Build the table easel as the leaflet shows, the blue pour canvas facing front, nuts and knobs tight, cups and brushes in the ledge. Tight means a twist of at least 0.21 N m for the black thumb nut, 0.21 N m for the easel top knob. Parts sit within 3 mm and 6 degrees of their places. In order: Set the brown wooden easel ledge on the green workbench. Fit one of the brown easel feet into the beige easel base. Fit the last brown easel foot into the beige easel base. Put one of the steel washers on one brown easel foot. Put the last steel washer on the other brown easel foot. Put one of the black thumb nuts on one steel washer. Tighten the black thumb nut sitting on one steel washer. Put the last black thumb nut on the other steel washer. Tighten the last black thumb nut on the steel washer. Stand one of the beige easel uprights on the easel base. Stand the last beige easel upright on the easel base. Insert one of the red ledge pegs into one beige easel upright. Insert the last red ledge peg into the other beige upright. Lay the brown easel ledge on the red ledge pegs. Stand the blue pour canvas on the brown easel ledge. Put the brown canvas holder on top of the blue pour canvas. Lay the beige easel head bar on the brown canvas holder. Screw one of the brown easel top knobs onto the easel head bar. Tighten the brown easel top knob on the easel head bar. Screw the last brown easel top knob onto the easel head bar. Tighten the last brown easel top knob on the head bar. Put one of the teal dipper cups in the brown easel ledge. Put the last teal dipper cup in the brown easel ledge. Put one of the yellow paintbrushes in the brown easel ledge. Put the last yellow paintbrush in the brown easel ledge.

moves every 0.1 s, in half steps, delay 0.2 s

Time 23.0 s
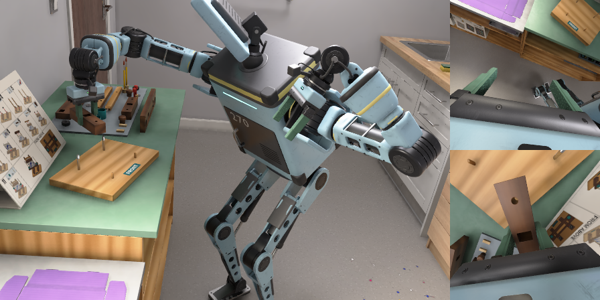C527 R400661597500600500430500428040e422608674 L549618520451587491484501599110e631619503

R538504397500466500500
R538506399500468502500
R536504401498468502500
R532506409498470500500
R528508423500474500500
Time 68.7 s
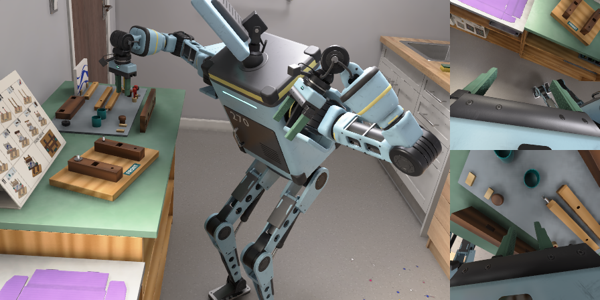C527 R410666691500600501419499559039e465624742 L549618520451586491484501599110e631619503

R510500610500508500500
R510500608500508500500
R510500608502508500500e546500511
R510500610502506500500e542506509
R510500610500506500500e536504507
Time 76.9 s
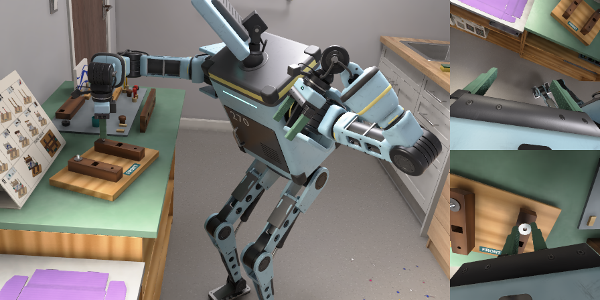C527 R413671597500600500478500598025e420630674 L549618520451586491484501599110e631619503

R500508502
R500510502
R500512500
R500514500
R500516500
R498514500
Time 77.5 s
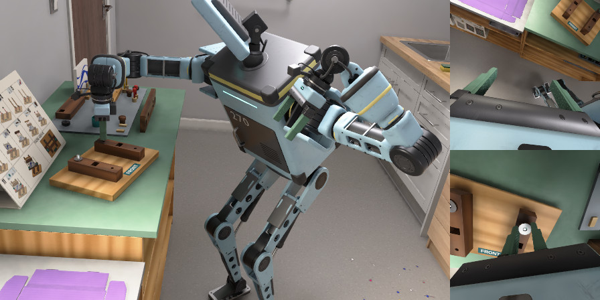C527 R413673598500600500478500598025e420630674 L549618520451586491484501599110e631619503

R500512500
R500506500
R500502500
hold
hold
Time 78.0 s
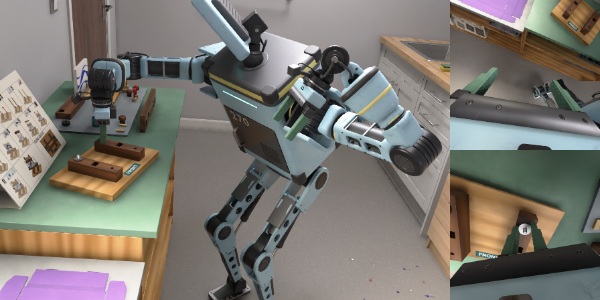C527 R412676598500600500478500598025e420632674 L549618520451586491484501599110e631619503

R500502500500500500513
hold
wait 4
R500488500
R500474502500498500503
R490456510500490500500
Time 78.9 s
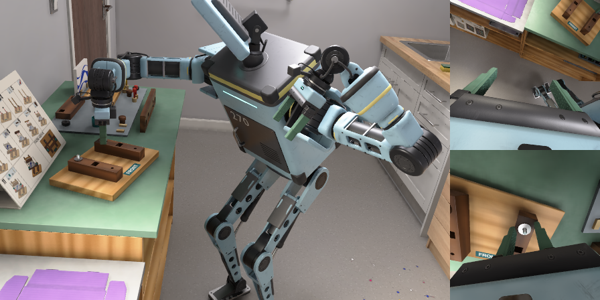C527 R412676598500600500478500598038e420632675 L549618520451586491484501599110e631619503

R480444520500480500500
R471434533500472500500
R463436543500466500505
R455450551500462500500
R449468557500462500500e507482538
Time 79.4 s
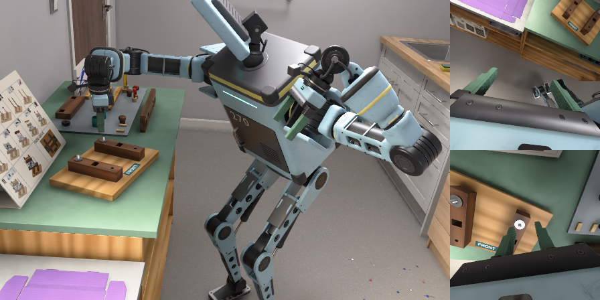C527 R409664602500600500465500594041e420627677 L549618520451586491484501599110e631619503

R443484563500462500500
R439494567500460500500
R437502571500460500500
R437502569500462500500
R435500569500462502500
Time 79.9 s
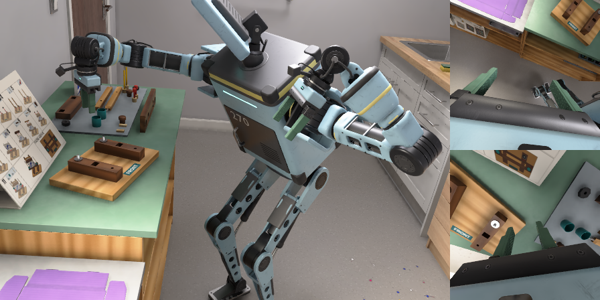C527 R394656617500600500435501576046e422624687 L549618520451586491484501599110e631619503

R437500567500462502500
R439506567500460500500
R443514563500460500500
R449528557502462502500
R455544549502462502500
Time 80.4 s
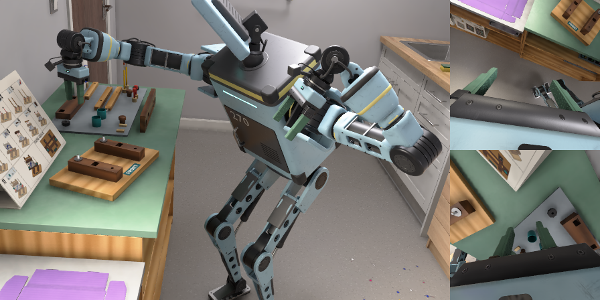C527 R377657635501600499412501548046e424624693 L549618520451586491484501599110e631619503

R463562543500460502500
R469574537500462500500
R475572529500468500500
R480566520500474500500
R490550512500486502500
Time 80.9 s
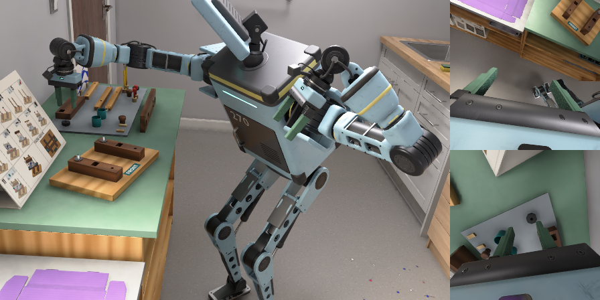C527 R365670648500600499401500514046e425628696 L549618520451586491484501599110e631619503

R496534504
R500518500
R500506498500500500500
hold
hold
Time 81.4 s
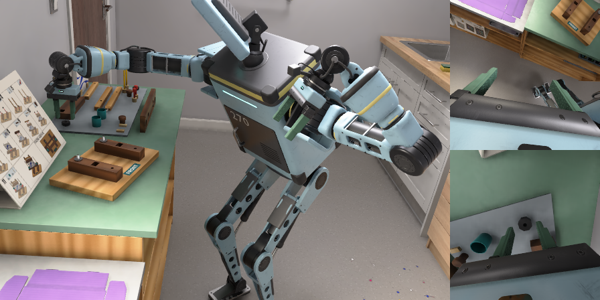C527 R363682651500600499400500502046e425632697 L549618520451586491484501599110e631619503

R500506500e498492500
R500514500502500500500e498494498
R500520502e498502498
R500524500e500512498
R500524502e500510500
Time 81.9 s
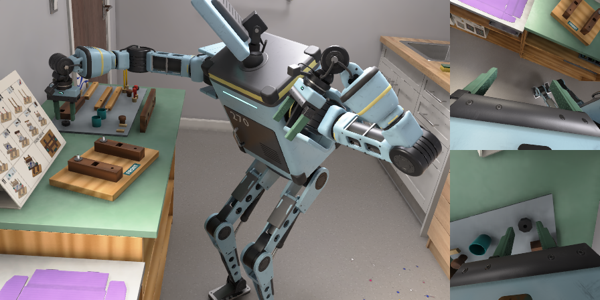C527 R363684650500600500400500502046e425631697 L549618520451587491484501599110e631619503

R500518500
R500510500
hold
hold
R500500500500500500460
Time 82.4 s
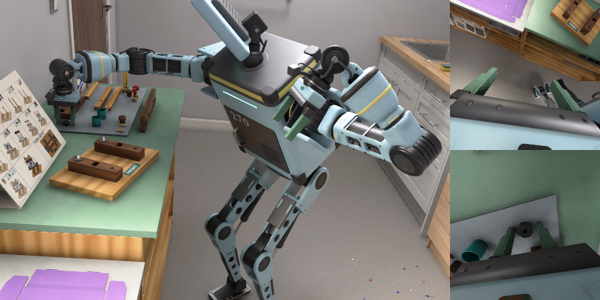C527 R363689650500600500400500502046e425633697 L549618520451587491484501599110e631619503

R500500500500500500460
R500500500500500500461
hold
hold
hold
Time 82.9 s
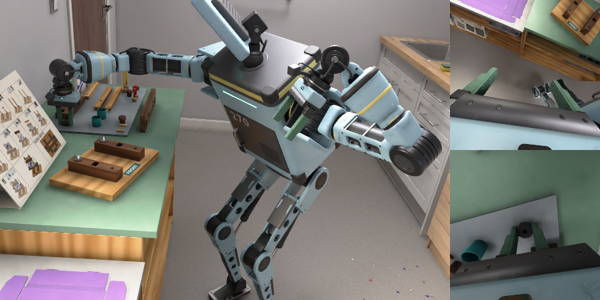C527 R363689650500600500400500502029e425633697 L549618520451587491484501599110e631619503

R500488500
R500476500
R504464492500496500500
R508460482500490500500
R515468460500480500500
R523480442500470498500
R529486431500464498500
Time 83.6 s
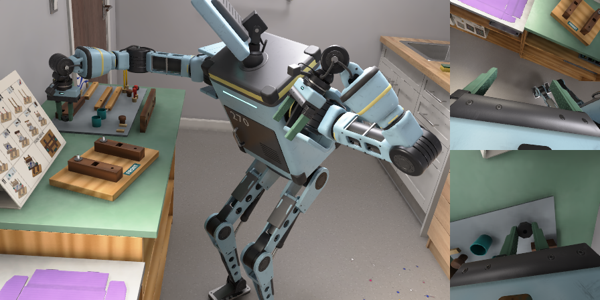C527 R363682649500600500400500499029e425631696 L549618520451586491484501599110e631619503

R529488431500462500500
R529488431500462500500
R529488431500464500500
R529488431500464500500
R529486431500464500500
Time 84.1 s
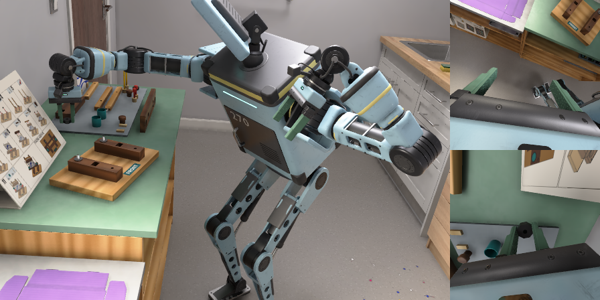C527 R371678632500600500406500467029e423630689 L549618520451587491484501599110e631619503

R529486431498462498500
R529486431498462498500
R529488431500464500500
R529488431500464500500
R527488431500464500500e497486452
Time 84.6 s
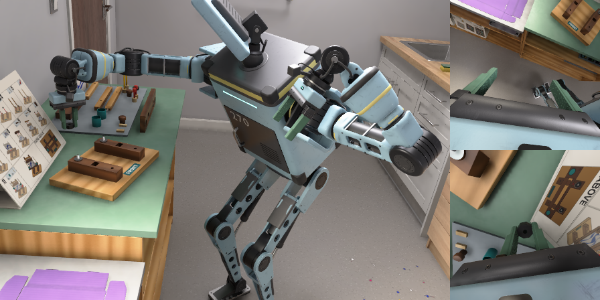C527 R379674614501600500422500437029e421629679 L549618520451587491484501599110e631619503

R527486431500464500500
R529486431500462500500
R529488431500464500500
R527486431500464500500
R527486431500464500500
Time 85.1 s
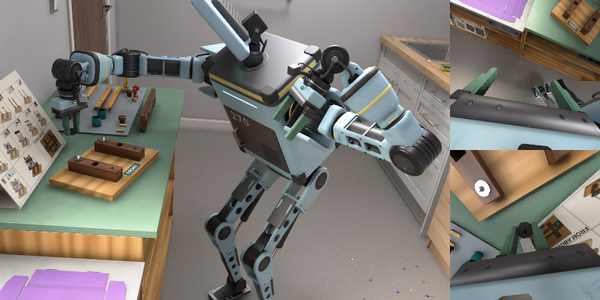C527 R387671595501600500448501414029e420627665 L549618520451587491484501599110e631619503

R529488431498462500500
R529488431498464502500
R529486431500464502500
R529486431500464500500
R527490435500464500500
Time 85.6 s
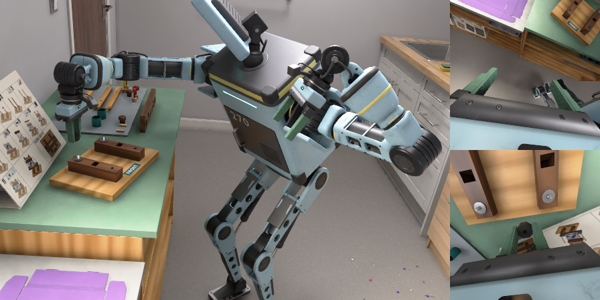C527 R395667577500600500480500402029e422625649 L549618520451587491484501599110e631619503

R523496444500468500500
R513508466500480500500
R504518486
R500516498
hold
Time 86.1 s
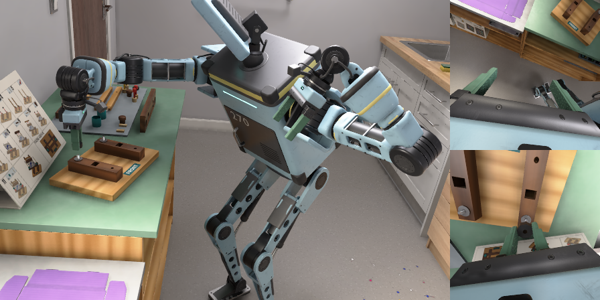C527 R402666562501600500509500400029e427623634 L549618520451587491484501599110e631619503

hold
hold
R500506500
R500512500
R500514500
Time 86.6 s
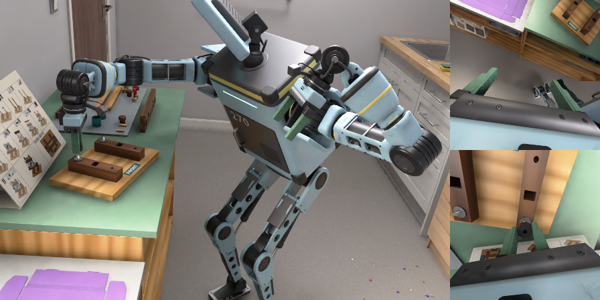C527 R402668562501600500509500400029e427624634 L549618520451586491484501599110e631619503

R500510500
R500506500
hold
hold
hold
